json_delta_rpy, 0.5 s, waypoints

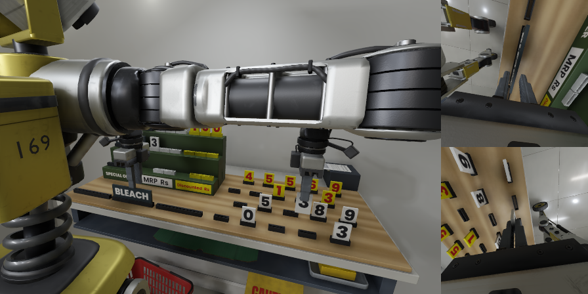R 220 -515 130, 0 0 -100, -98 17 0, 5. L 299 -10 93, 0 0 -100, 98 -18 0, 22. Base. Camera -298 -344 399, 96 10 -28, 11 -99 2

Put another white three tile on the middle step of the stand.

{"right": {"position": {"x": 88.6, "y": 147.5, "z": 74.2}, "rotation": {"roll": -0.1, "pitch": -0.7, "yaw": 0.0}, "grip": 0.00}, "left": {"position": {"x": 0.1, "y": 0.0, "z": 0.0}}}
